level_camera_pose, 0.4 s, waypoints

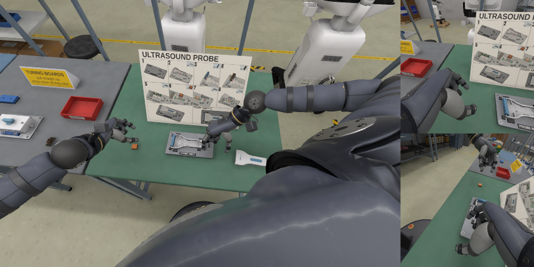R 57 581 255, -5 91 -41, -99 1 13, 43, tips 15 7 124, 15 86 126, 6 44 75, -10 40 66, -22 39 60. L -243 540 298, 54 81 21, 37 0 -93, 24, tips 15 -20 125, 15 -74 125, 6 -43 74, -10 -40 66, -22 -39 60. Base. Head -28 61. Camera 665, 0 88 48, 100 0 0
R514645314495591459401501513043t500500500i500500500m500500500r500500500l500500500 L439635325554581521537500407024t500500500i500500500m500500500r500500500l500500500 B500500500 E500500

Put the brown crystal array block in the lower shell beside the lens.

R551647300497596471401500512043r500499499l500500499 L439635325554582521537500407024i500499499m500500501r500500501l501500500
